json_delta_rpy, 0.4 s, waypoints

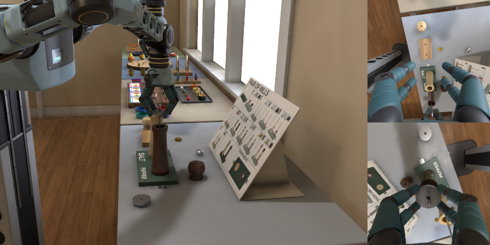R 421 -30 216, 0 0 -100, -98 21 0, 29, tips 19 -23 130, 19 22 130, -19 23 130, -19 -23 130. L 354 299 341, 0 0 -100, 99 13 0, 50, tips 19 33 131, 19 -33 131, -19 -33 131, -19 33 131. Base. Camera 606 -1130 542, -10 95 -31, 99 11 1

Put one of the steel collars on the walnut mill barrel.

{"right": {"position": {"x": 0.1, "y": -0.3, "z": -38.0}, "rotation": {"roll": 0.0, "pitch": -0.2, "yaw": -0.1}, "grip": 0.13, "thumb": {"thumb_x": -0.8, "thumb_y": 12.0, "thumb_z": -3.9}, "index": {"index_x": 0.0, "index_y": -20.7, "index_z": -8.0}, "middle": {"middle_x": 0.0, "middle_y": -21.5, "middle_z": -7.9}, "ring": {"ring_x": 0.0, "ring_y": 21.9, "ring_z": -7.9}}, "left": {"position": {"x": 0.2, "y": -0.1, "z": -0.1}, "rotation": {"roll": 0.1, "pitch": 0.0, "yaw": 0.0}, "grip": 0.45, "thumb": {"thumb_x": 0.4, "thumb_y": 0.5, "thumb_z": 0.7}, "index": {"index_x": 0.0, "index_y": 0.1, "index_z": 0.1}, "middle": {"middle_x": 0.0, "middle_y": 0.1, "middle_z": 0.1}, "ring": {"ring_x": 0.0, "ring_y": -0.1, "ring_z": 0.1}}, "base": {"forward": 0.0, "left": -0.1, "turn_left": 0.0}}
